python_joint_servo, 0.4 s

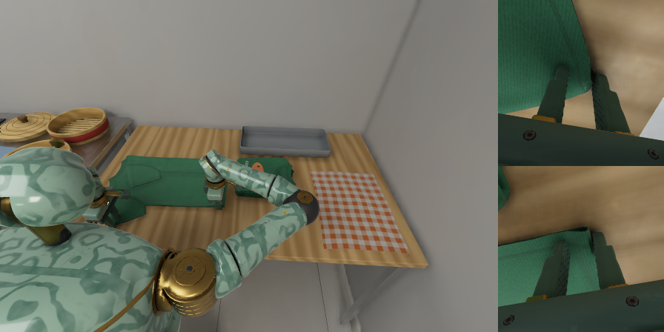R joints 107 55 -85 122 -129 112 -59, 494 -227 13, 6 0 -100, -100 0 -6, 25. L joints 99 38 -77 138 -139 126 -36, 396 125 13, 6 0 -100, -100 0 -6, 26. Torso joints 138. Base. Camera -40 -357 700, 73 3 -68, 5 -100 1
right.servo_j([1.871, 0.959, -1.492, 2.128, -2.258, 1.950, -1.037])
right.gripper.move(0.025)
left.servo_j([1.726, 0.656, -1.349, 2.408, -2.427, 2.196, -0.626])
left.gripper.move(0.026)
torso.move(0.138)
base.move(0.000, 0.000, 0.000)

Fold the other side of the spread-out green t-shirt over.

right.servo_j([1.871, 0.950, -1.495, 2.099, -2.259, 1.943, -1.054])
right.gripper.move(0.010)
left.servo_j([1.729, 0.659, -1.354, 2.383, -2.426, 2.184, -0.648])
left.gripper.move(0.011)
